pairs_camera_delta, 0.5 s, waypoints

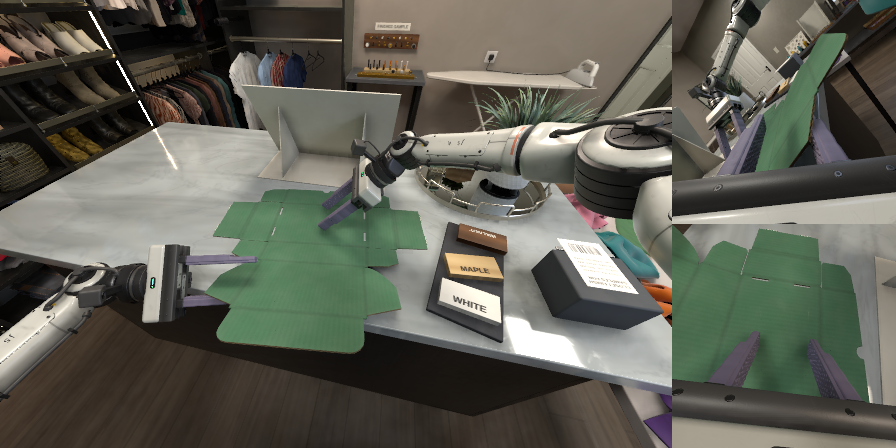R -26 -26 615, -68 48 55, 8 -70 71, 70. L -161 100 430, 99 -2 11, 4 98 -18, 55. Base. Head 0 45. Camera 432, 0 -71 -70

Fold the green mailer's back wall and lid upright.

R: position x=+1 y=+9 z=+8 rotation rx=-0.1 ry=+0.6 rz=-0.7 grip=+1 | L: position x=+4 y=-40 z=+41 rotation rx=-7.1 ry=-2.9 rz=+0.5 grip=-5 | base forward=+0 left=+0 turn_left=+0.0
